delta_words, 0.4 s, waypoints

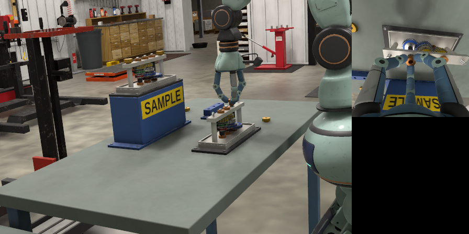R 149 316 1509, 0 100 0, -81 0 -59, 16, tips 0 -15 146, 15 8 146, -14 9 145. Base. Camera 438, -2 23 97, 100 8 0

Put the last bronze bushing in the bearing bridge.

R down 10 close 15t500512494i486491492m513491492 B500500500
